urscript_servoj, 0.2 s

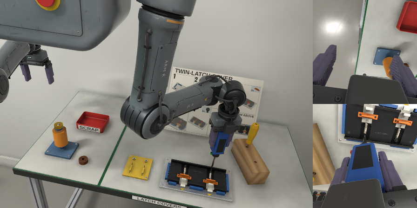R joints -10 -8 33 102 50 -89 76, 247 -448 983, 0 0 -100, -34 94 0, 46. L joints -10 -5 14 110 4 -100 -18, 360 308 1049, 0 -6 -100, -1 -100 6, 94. Torso joints 725. Base. Camera -504 -308 1614, 82 11 -56, 19 -98 8
servoj([-0.1812, -0.1473, 0.5785, 1.7834, 0.8756, -1.5451, 1.3260]) # right
rq_move(130) # right
servoj([-0.1730, -0.0885, 0.2404, 1.9238, 0.0653, -1.7475, -0.3226]) # left
rq_move(0) # left
set_torso([0.725])
set_base([0.000, 0.000, 0.0000])

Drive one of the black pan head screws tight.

servoj([-0.1875, -0.1436, 0.5741, 1.7907, 0.8633, -1.5518, 1.3081]) # right
rq_move(157) # right
set_base([0.000, 0.000, -0.0001])
